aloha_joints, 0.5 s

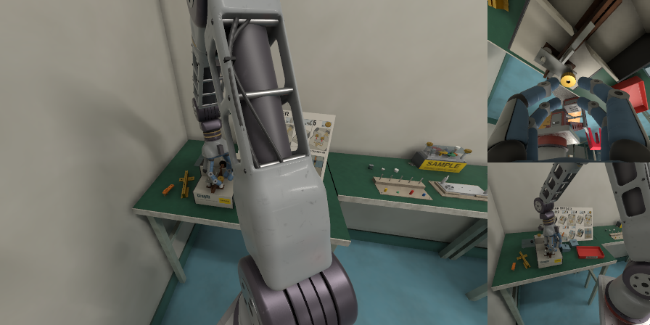R joints 29 28 112 -4 56 81, 659 -224 934, -27 9 -96, -30 -95 0, 27, tips 19 -21 146, 18 22 147, -18 21 146, -18 -21 146. Torso joints 403. Base. Head -50 37. Camera 270 123 1388, 51 -62 -60, -77 -64 0
[0.507, 0.491, 1.955, -0.065, 0.983, 1.414, 0.22, 0.019, -0.021, 0.146, 0.018, 0.022, 0.147, -0.018, 0.021, 0.146, -0.018, -0.021, 0.146, 0.403, 0.000, 0.000, 0.000, -0.881, 0.642]

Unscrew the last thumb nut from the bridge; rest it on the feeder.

[0.630, 0.457, 2.021, 0.299, 0.881, 2.223, 0.22, 0.019, -0.022, 0.147, 0.018, 0.022, 0.146, -0.018, 0.021, 0.146, -0.018, -0.021, 0.146, 0.403, 0.000, 0.000, 0.000, -0.880, 0.642]
